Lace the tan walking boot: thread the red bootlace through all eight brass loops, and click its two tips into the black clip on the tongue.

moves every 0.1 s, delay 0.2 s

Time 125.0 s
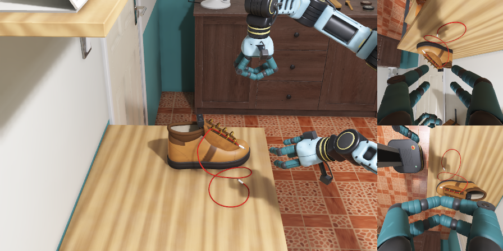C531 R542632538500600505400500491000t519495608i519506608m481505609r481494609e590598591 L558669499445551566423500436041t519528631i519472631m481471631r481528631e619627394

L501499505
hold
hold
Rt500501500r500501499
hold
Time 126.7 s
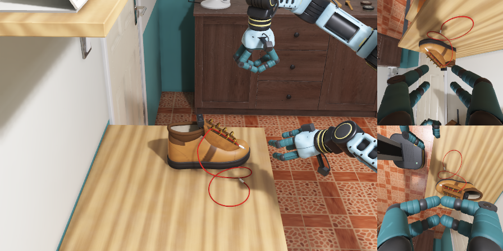C531 R543630540500600505401501483001t519492608i519509608m481508608r481491608e592596592 L559668505445550567423500436041t519528631i519472631m481471631r481528631e614628397

R497547497501494500500t500497500
R496552497500494500500m500501500r500499500
R496554497500493500500
R496554497500493501500m500499500r500501500e493519502
R496554497500493501500
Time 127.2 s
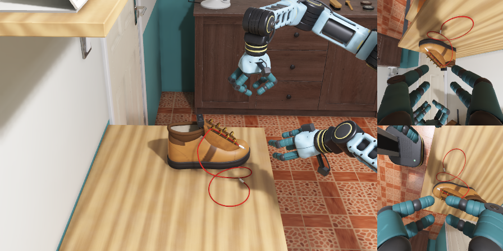C531 R541648538499600507403501475016t519484609i519516609m481517609r481483609e589603594 L559668505445550566423500436041t519528631i519472631m481471631r481528631e614628397

R496554496500493501500
R496554497500493500500
R496555497500493500500
R496555497500493501500
R497554497500493501500
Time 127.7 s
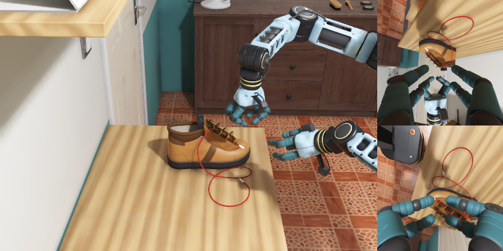C531 R539673537498600507406501465016t519484609i519516609m481516609r481484609e586612594 L559668505445550566423500436041t519528631i519472631m481471631r481528631e614628397

R497554497500493501500
R496553496500494501500e494521489
R496552497501494501500
R496546497500494501500
R497538498500495501500
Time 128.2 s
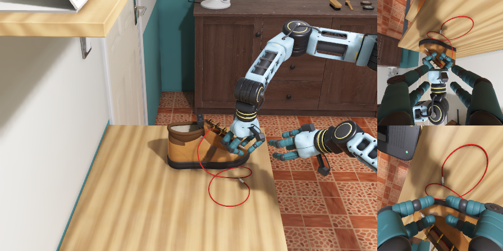C531 R536697535497600507410501455016t519484609i519516609m481516609r481484609e583623591 L559668505445550566423500436041t519528631i519472631m481471631r481528631e614628397

R498526498500496501500
R499514499
R500506500
hold
hold
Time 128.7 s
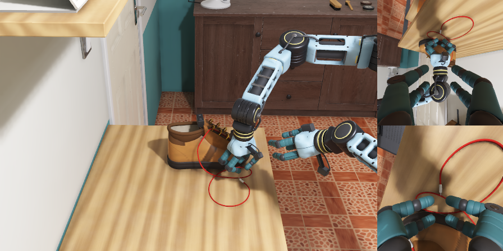C531 R535711534497600508413501450016t519484609i519516609m481516609r481484609e581630587 L559668505445550566423500436041t519528631i519472631m481471631r481528631e614628397

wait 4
R501498500
hold
hold
hold
R501506501
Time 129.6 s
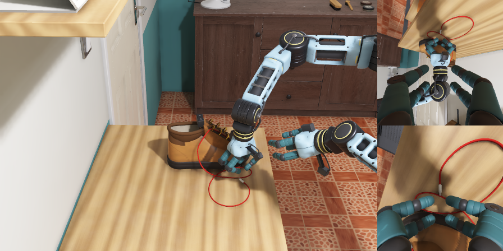C531 R535711534496600508413501450016t519484609i519516609m481516609r481484609e581630587 L559668505445550567423500436041t519528631i519472631m481471631r481528631e614628397

R500512501500499501500
R500520502
R500522502499499501500
R500520501
R500514501
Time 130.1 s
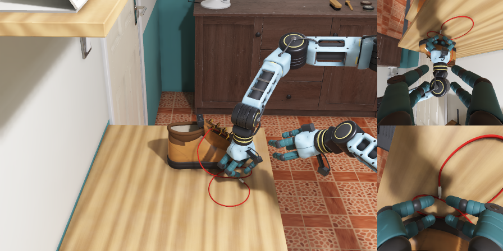C531 R535716535496600508414500449016t519484609i519516609m481516609r481484609e581632586 L559668505445550566423500436041t519528631i519472631m481471631r481528631e614628397

R501509500
R501505500
hold
hold
hold
